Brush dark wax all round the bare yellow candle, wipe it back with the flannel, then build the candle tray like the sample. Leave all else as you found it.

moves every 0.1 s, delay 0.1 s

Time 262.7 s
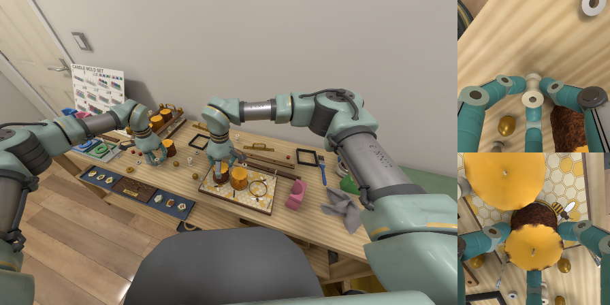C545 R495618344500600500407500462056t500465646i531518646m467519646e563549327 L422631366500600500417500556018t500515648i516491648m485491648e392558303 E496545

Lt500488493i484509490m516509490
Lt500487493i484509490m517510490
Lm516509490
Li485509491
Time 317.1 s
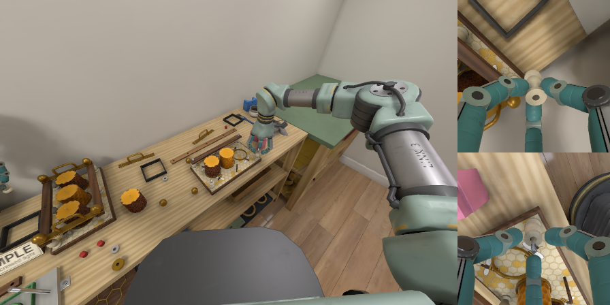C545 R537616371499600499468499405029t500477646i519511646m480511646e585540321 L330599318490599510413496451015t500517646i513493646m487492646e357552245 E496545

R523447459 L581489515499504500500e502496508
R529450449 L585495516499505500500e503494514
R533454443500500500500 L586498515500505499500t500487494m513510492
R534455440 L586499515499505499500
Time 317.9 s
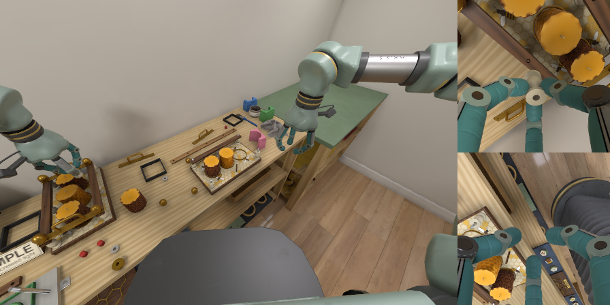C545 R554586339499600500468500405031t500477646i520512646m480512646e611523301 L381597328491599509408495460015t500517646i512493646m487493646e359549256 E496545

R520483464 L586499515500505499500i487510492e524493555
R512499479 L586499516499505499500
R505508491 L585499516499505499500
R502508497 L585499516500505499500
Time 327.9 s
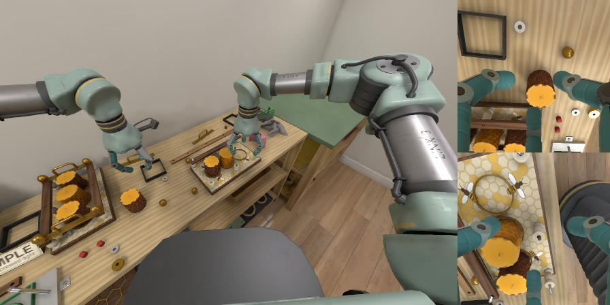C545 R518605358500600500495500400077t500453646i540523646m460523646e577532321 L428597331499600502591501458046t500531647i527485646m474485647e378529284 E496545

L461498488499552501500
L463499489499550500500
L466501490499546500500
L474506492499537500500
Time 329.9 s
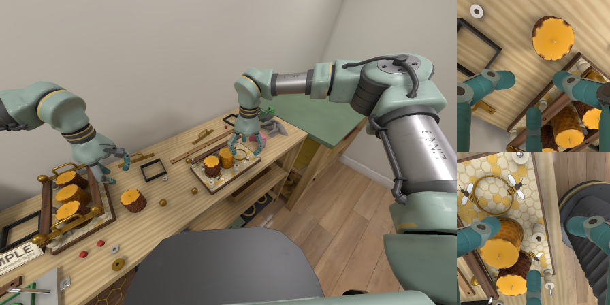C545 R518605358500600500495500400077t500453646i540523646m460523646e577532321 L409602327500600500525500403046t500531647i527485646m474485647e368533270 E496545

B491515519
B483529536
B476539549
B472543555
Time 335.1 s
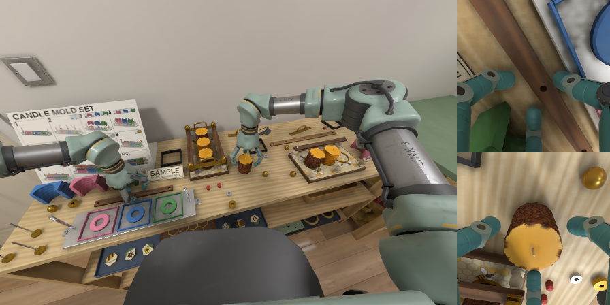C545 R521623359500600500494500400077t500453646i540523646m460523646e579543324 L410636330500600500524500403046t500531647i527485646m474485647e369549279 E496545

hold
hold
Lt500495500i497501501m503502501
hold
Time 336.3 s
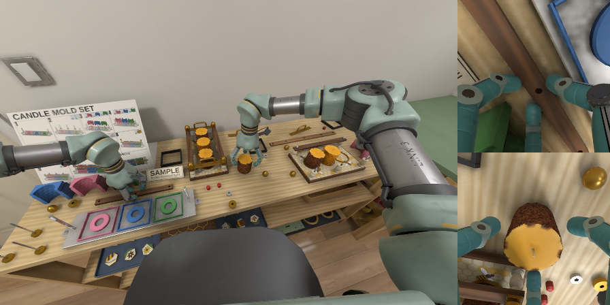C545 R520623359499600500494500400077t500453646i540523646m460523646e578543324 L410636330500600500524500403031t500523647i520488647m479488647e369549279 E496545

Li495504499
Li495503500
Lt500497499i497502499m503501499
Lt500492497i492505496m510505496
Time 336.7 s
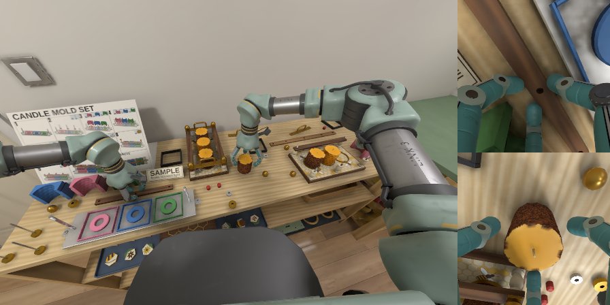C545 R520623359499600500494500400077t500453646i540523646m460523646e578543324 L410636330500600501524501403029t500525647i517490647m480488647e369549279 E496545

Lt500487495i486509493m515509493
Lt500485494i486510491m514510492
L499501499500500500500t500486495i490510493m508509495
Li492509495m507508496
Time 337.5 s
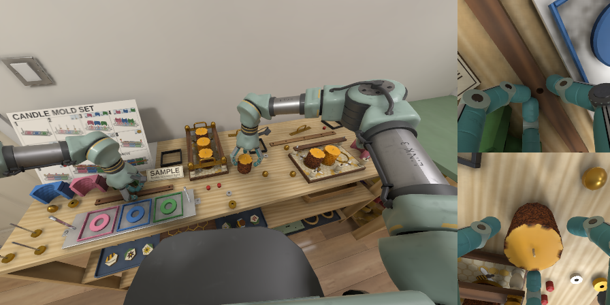C545 R520623359499600500494500400077t500453646i540523646m460523646e578543324 L410636330500600500524500403015t500523646i507491643m492491642e369549279 E496545

Rt500505500i496497500m504498500
Li496509496m503508497
Rt500505500i496497500m504497500
Rt500505500i496498500m504497500
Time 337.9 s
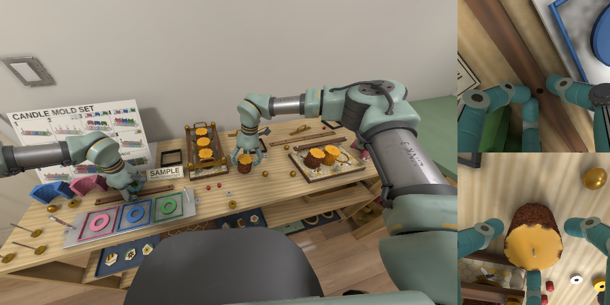C545 R520623359499600500494500400070t500457646i537521646m463522646e578543324 L410636330500600500524500403015t500523646i507491642m492491642e369549279 E496545

Rt500505500i496498500m504498500
Rt500505500i496498500m504498500
Rt500505500i496498500m504498500
Rt500499500i496498500m500501500 Li497510497m503509497
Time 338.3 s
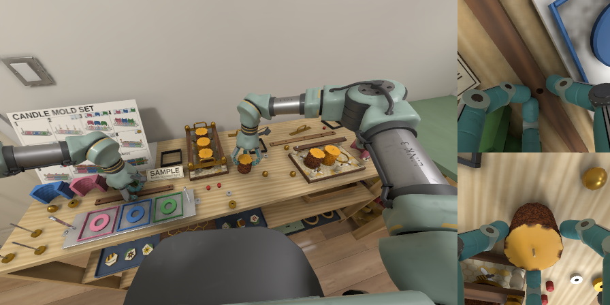C545 R520623359499600500494500400061t500463647i533519646m466520647e578543324 L410636330500600500524500403015t500523646i507491642m492491642e369549279 E496545

Rt500501500i500500501m501500500
Rt500507498i492496498m509494498
Rt500514497i484491495m517490495
Rt500518495i478488492m522487492
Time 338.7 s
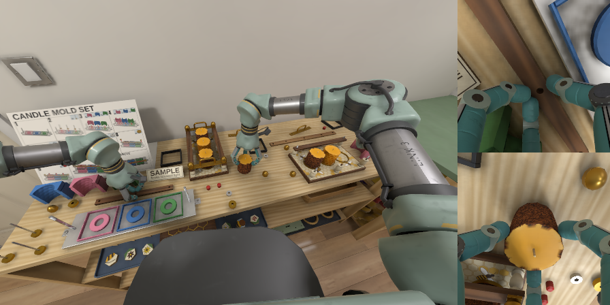C545 R520623359499600500494500400058t500464646i532518646m467519647e578543324 L410636330500600500524500403015t500523646i507491643m492491642e369549279 E496545

Ri479488492
Rt500516495
hold
Lt500485494i498510497m502509497
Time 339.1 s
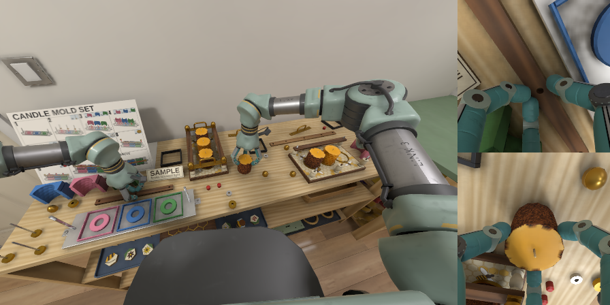C545 R520623359499600500494500400056t500465646i531518646m468519646e578543324 L410636330500600500524500403015t500523646i507491643m492491642e369549279 E496545

hold
hold
R501489499 L499498498
R502479498 L499493498
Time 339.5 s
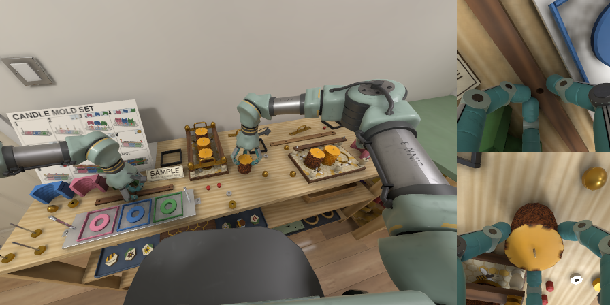C545 R520623359499600500494500400056t500465646i531518646m467519646e578543324 L410636330500600500524500403015t500523646i507491643m492491642e369549279 E496545

R509463495 L499487498
R520454489 L500479498
R539454480 L502465498
R557460470 L503453498
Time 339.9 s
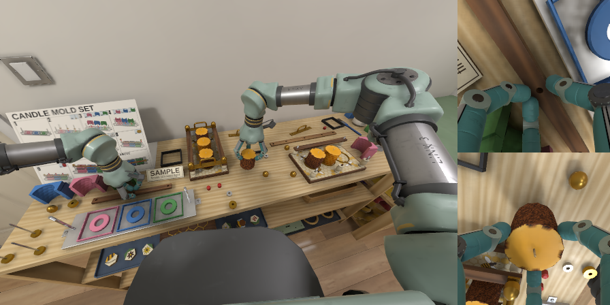C545 R524612357500600500494500400056t500465646i531518646m467519646e582537321 L410632329500600500524500403015t500523646i507491643m492491643e369547277 E496545

R569467464 L503441499
R574470462 L505435500i499511497m501510497e504469496
R574471462499500499500 L515434503500498501500e509466503
R574472462m522488492 L528439506501496501500e517465513
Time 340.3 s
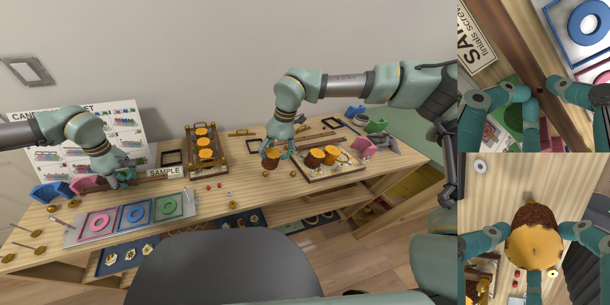C545 R546601346499600501493501400056t500465646i531518646m467519646e602530310 L411613329500600500524500403015t500523646i507491643m492491643e368540275 E496545

R574472462 L548453511501493501500t500486494i494508495m505507496
R575472463 L564469514501491501500
R575472463 L577483517502489502500
R575472463 L582492518503488502500
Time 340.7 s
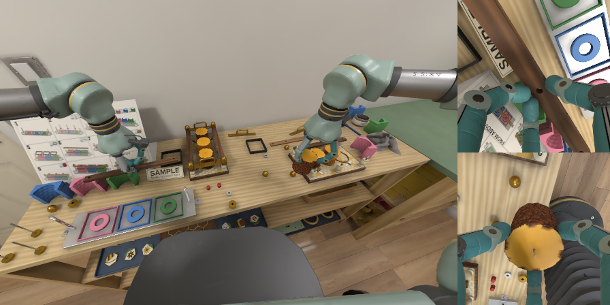C545 R570592334500600500493500400056t500465646i531518646m468519646e622527291 L426599333499600502532502405015t500522646i506491643m492491643e375529282 E496545

R574472462 L584497518503488501500
R572472462 L584499518503488501500
R565475465 L584499518503488501500
R555481470e521529460 L584499518503488501500
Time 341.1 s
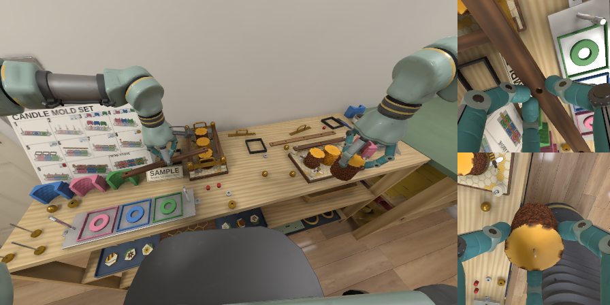C545 R594583321500600500493500400056t500465646i531518646m468519646e636531269 L454598340496600504544505411015t500522646i506491643m492491643e394526299 E496545

R536495480 L584499518504488500500
R519507490 L582500518504488500500
R506509496 L575502517504489500500
L565504514503491500500
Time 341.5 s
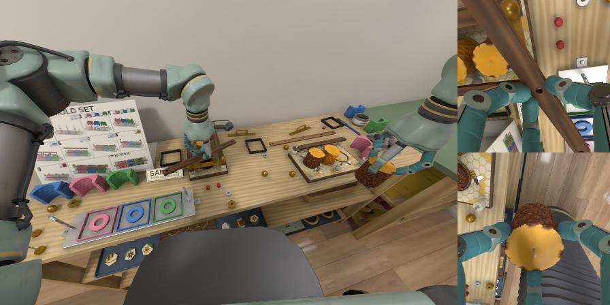C545 R606582315499600500494500400056t500465646i531518646m468519646e641540258 L482598346494600507556509418015t500522646i506491643m492491643e418525313 E496545

R499500499 L545509509502494500500
L526514504502496500500
L511512501
L503507500
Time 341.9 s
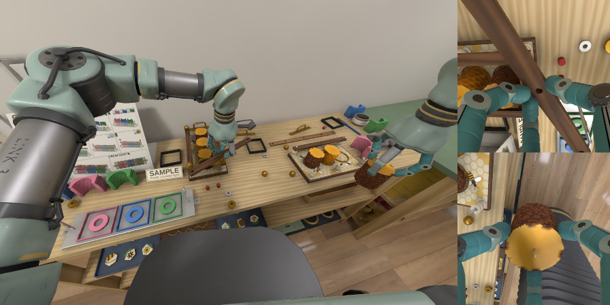C545 R606583315500600500494500400056t500465646i531518646m468519646e641541257 L497601349493599509562511423015t500522646i506491643m492491643e436528317 E496545

hold
hold
hold
hold
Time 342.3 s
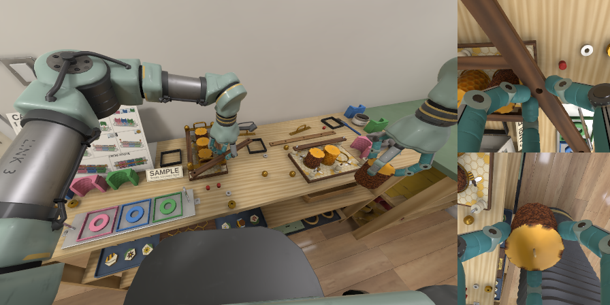C545 R606583315500600500494500400056t500465646i531518646m468519646e642541257 L497603349493599509563512423015t500522646i506491643m492491643e437529318 E496545

R499498498
hold
L497498499
L496499498
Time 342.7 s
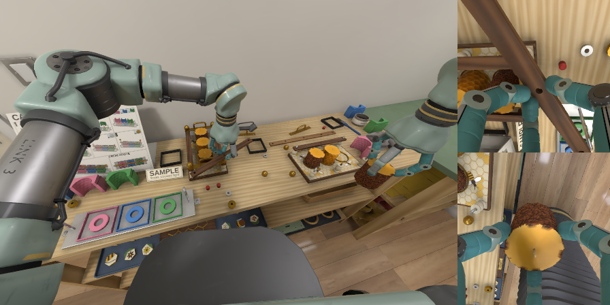C545 R606583315500600500494500400056t500465646i531518646m468519646e642541257 L497603349493599509562512423015t500522646i506491643m492491643e437529318 E496545

hold
L498499498
hold
hold
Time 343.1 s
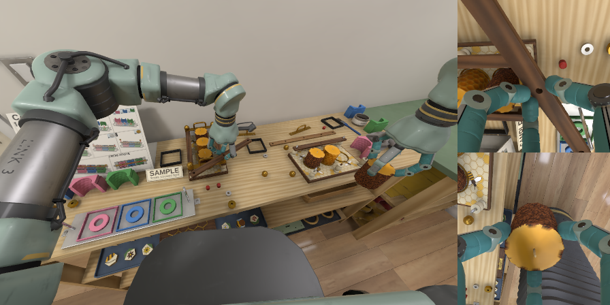C545 R606583315500600500494500400056t500465646i531518646m468519646e642541257 L497603349493599509562512423015t500522646i506491643m492491643e437529318 E496545

B501497497
L499498499 B504488489
Ri479489492m522489492 B507475477
B511463465
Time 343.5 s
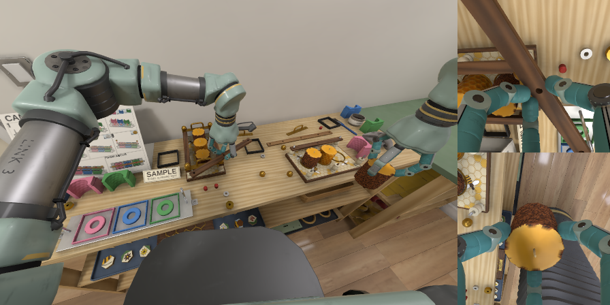C545 R607582315501600500493500400056t500465646i531518646m468520646e645541258 L498603350494599509563511423015t500522646i506491643m492491643e440529319 E496545

B513455458
B514451455
B513453456
Lt500488495i495510494m506508495 B511460462
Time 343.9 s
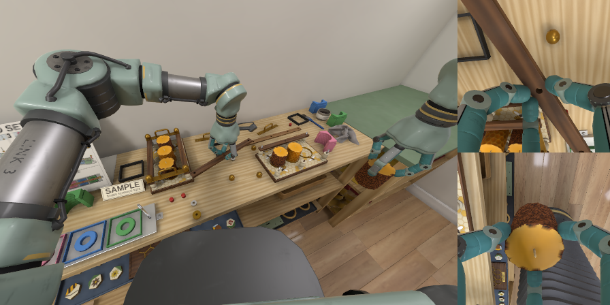C546 R606584315500600499493499400056t500465646i531518646m468520646e638541258 L497603349493599509562512423015t500522646i506491643m492491643e432529315 E496545

B508470472
B505484484
B503492492
B507488488
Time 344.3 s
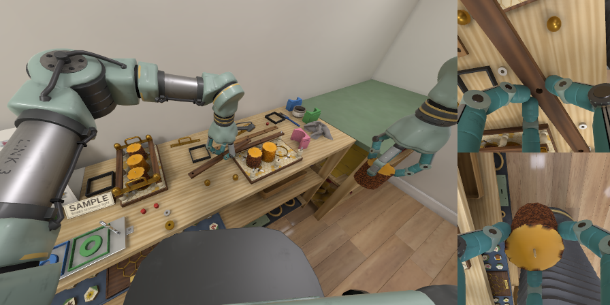C545 R604584315500600500493500400056t500465646i531518646m468520646e639541257 L495602349492599509562512423015t500522646i506491643m492491643e433529317 E496545

B514475476
B520463463
B523455456
B524452455
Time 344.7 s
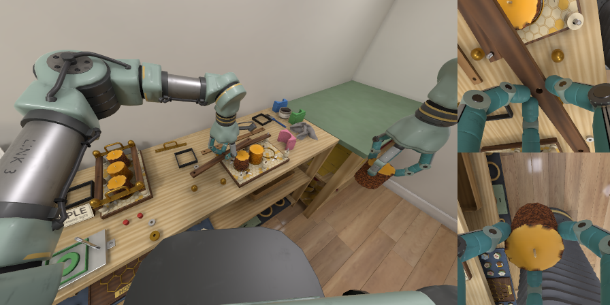C545 R607583316501600500494500400056t500465646i531518646m468520646e642541259 L498603350494599509562511423015t500522646i506491643m492491643e436530316 E496545

L500498497500500500500 B523455458
L494496495 B519464465
B513476476
B505490489
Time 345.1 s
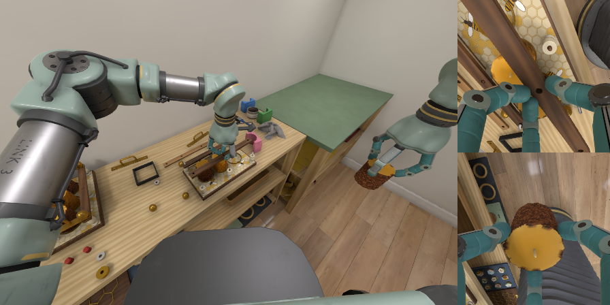C546 R605584314499600499493499400056t500465646i531518646m468520646e637541256 L495603348492599509562512423015t500522646i506491643m492491643e431529315 E496545

Ri478490492
hold
hold
hold
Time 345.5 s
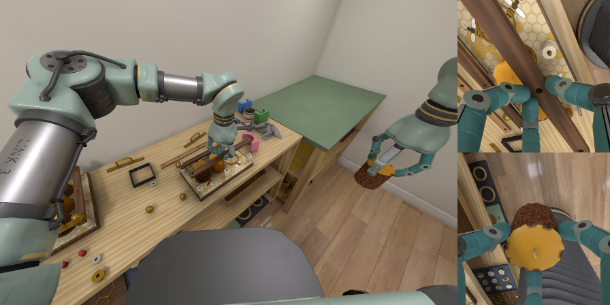C545 R605582315501600500494500400056t500465646i531518646m468520646e643541258 L496602349494599509563511423015t500522646i506491643m492491643e437529318 E496545

hold
hold
hold
hold
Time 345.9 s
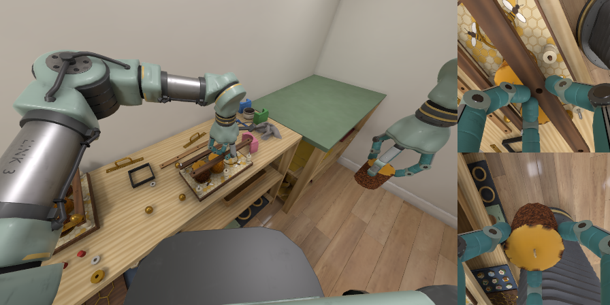C545 R606584315500600499493499400056t500465646i531519646m468520646e641541257 L497603349493599509562511423015t500522646i506491643m492491643e436530317 E496545

hold
hold
hold
L502506496501500501500
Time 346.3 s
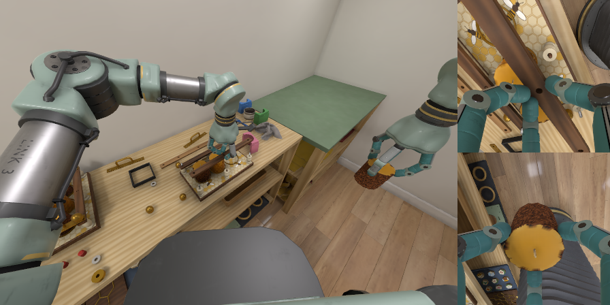C545 R606583315500600500494500400056t500465646i531519646m468520646e642541257 L497603349493599509562511423015t500522646i506491643m492491643e437529318 E496545

L504514494501500502500
L507524491502501503500
L508529490
L506527492501501502500
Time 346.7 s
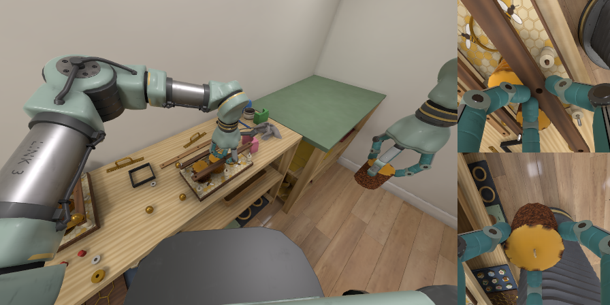C545 R606583315500600500493500400056t500465646i531519646m468520646e642541257 L499608348491599510562514423015t500522646i506491643m492491643e439531318 E496545

L502521495
L500514497
L499510498i495510495m507508494
hold
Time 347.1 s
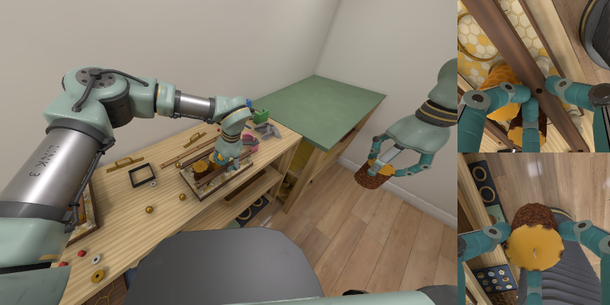C545 R606583315500600500493500400056t500465646i531519646m468520646e642541257 L500615346490599511561515422015t500522646i506491643m492491643e441536320 E496545

L499502499
hold
hold
hold
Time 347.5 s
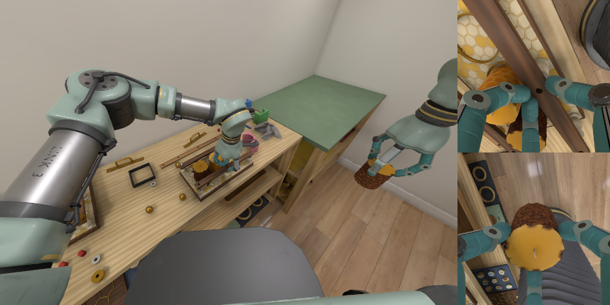C545 R606583315500600500494500400056t500465646i531519646m468520646e642541257 L500617346490599511561515422015t500522646i506491643m492490642e441537320 E496545

L499503499
L499508499
L499511499
L499511498t500487495i495509495m504508496
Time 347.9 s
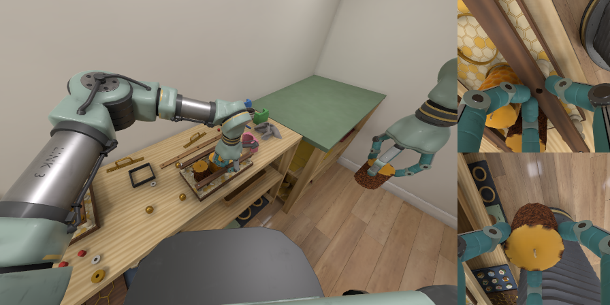C545 R606583315500600500494500400056t500465646i531519646m468520646e642541257 L500618346490599511561515422015t500522646i506491643m492490642e441538320 E496545

hold
hold
L499500499
hold
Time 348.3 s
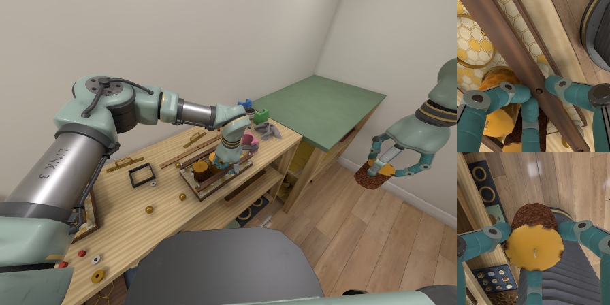C545 R606583315500600500494500400056t500465646i531519646m468520646e642541257 L500621346490599511561515422015t500522646i506490643m492490643e441540320 E496545

hold
Lt500493498i497505498m502504498
Lt500499500i500500501m501500500
Lt500502500i501499500m499499500
